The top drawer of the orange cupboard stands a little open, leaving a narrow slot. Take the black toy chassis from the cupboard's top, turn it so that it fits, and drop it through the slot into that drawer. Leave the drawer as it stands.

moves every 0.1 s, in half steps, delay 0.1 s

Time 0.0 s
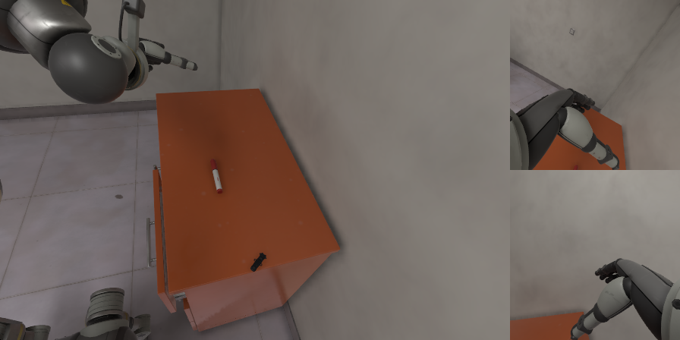C550 R519604248516535592591459499080t513490603i518589604m503590605r489590602l476588586e438648176 L471557363565539565573490433081t513510603i518411604m503411605r489410602l476412586e398508351

hold
Lm500501500
Li498500500m500516499r500509501l500502501
Li496500500m500537488r500536496l502520506
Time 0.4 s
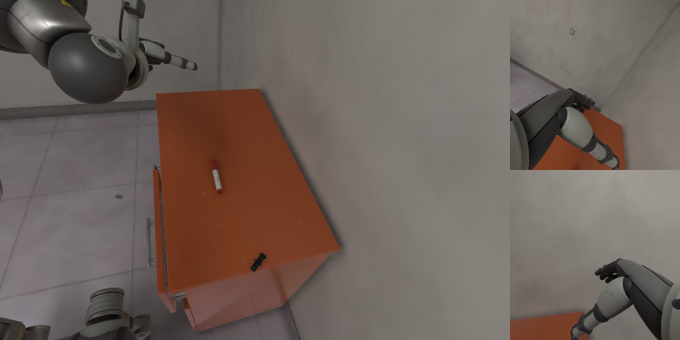C550 R519604248516535592591459499080t513490603i518589604m503590605r489590602l476588586e438648176 L471557363565539565573490433081t513510603i518411604m503411605r489410602l476412586e398508351

Li496500500m501547468r502554473l505545497
Li497500500m502535463r502544457l506551473
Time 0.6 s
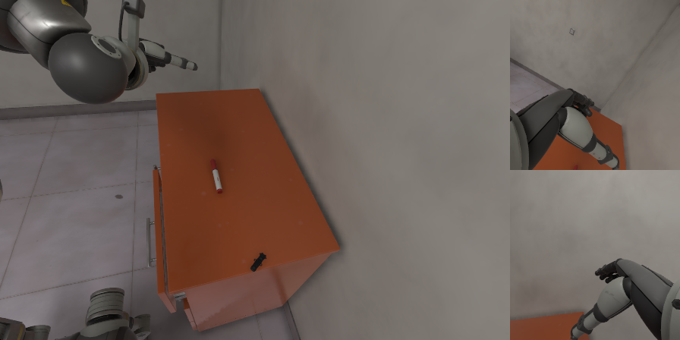C550 R519604248516535592591459499080t513490603i518589604m503590605r489590602l476588586e438648176 L471557363565539565573490433073t513510603i515411604m503438599r489434602l478425591e398508351

Lr502520462l504533460
hold
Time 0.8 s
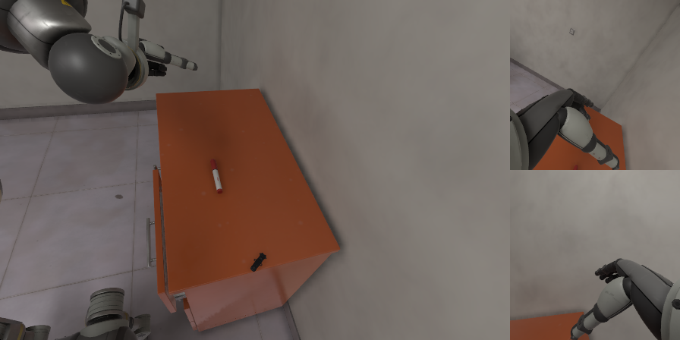C550 R519604248516535592591459499080t513490603i518589604m503590605r489590602l476588586e438648176 L471557363565539565573490433061t513510603i513411604m505462572r491466569l482465573e398508351

Lm500501494l500500488
Lr500499496l500499496
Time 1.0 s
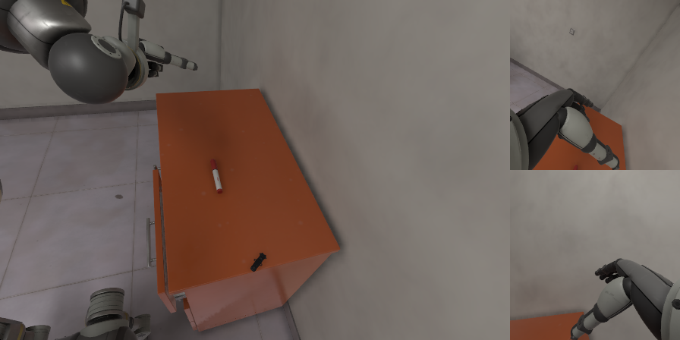C550 R519604248516535592591459499080t513490603i518589604m503590605r489590602l476588586e438648176 L471557363565539565573490433061t513511603i513411604m505464566r491467559l482468553e398508351

L495508503496496497500t500497501i500503501m500500497
L490522507489490492500t500493501i500507501
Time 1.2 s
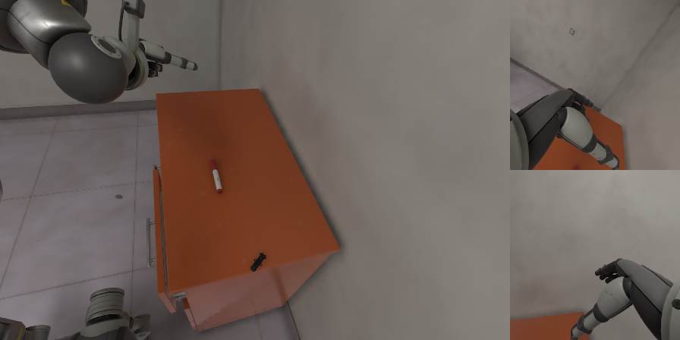C550 R519604248516535592591459499080t513490603i518589604m503590605r489590602l476588586e438648176 L471557363565539565573490433061t513511603i513411604m505464563r491466557l482467551e398508351

L483534511480484488500t500491499i500510498r500500499
L478542514476480485500t500490494i500510493
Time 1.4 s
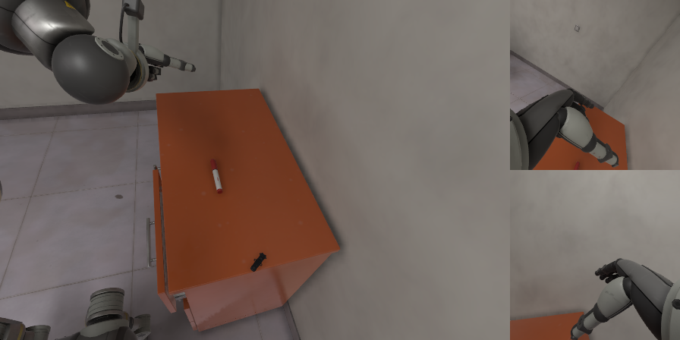C550 R519604248516535592591459499080t513490603i518589604m503590605r489590602l476588586e438648176 L469561364563541566576483437053t513506604i513417605m505464563r491466556l482467551e398509352

L474546516475476484500t500489489i500509489
L476548515474474485500t500489488i500509489e488518516
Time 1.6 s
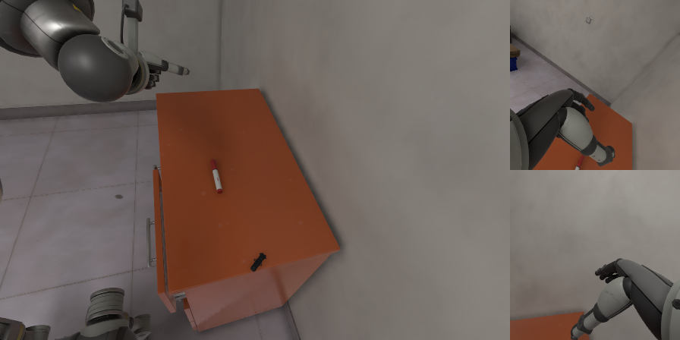C550 R519604248516535592591459500080t513490603i518589604m503590605r489590602l476588586e438648176 L467565366561543567579473445042t513499601i513425600m505464563r492466556l482467550e397512355

L475548513474474485500t500490491i500509493e485512510
L476546510474476485500t501490496i501510497e482522517
